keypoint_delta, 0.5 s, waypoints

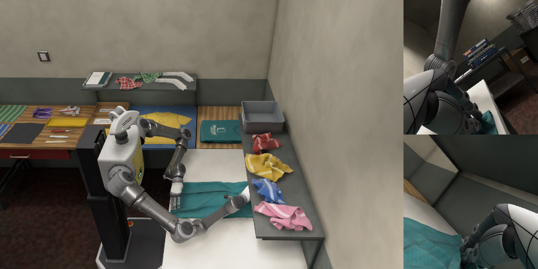R 323 1434 1294, 46 76 45, 55 -65 53, 0, tips 17 45 136, 26 57 136, 7 54 136, -11 51 132. L -162 1446 1187, -1 85 -53, 1 53 85, 0, tips 17 -41 135, 26 -56 136, 7 -56 136, -11 -51 132. Base. Camera 1485, 0 61 80, 100 0 0

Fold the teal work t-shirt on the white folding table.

R500500498t505537482i494479490m499489494r500500500 L499500499t504466483i494521490m498512493r500500500 B500500500
